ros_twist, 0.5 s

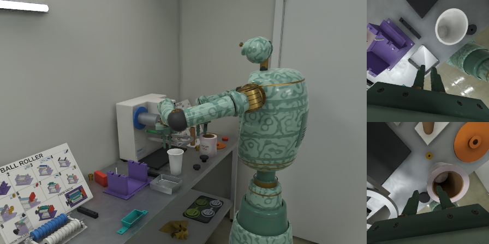R 470 -193 916, 1 1 -100, -51 -86 -1, 44. L 471 232 975, 0 0 -100, -85 -52 0, 16. Base. Camera -286 1433 1520, 46 -84 -28, -88 -48 -1

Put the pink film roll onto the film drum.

right_twist: {linear: {x: -0.008, y: -0.001, z: -0.016}, angular: {x: 0.00, y: 0.00, z: -0.02}}
right_gripper: {position: 0.036}
left_twist: {linear: {x: 0.000, y: 0.000, z: 0.000}, angular: {x: 0.00, y: 0.00, z: 0.00}}
left_gripper: {position: 0.016}
cmd_vel: {linear: {x: 0.000, y: 0.000}, angular: {z: 0.000}}
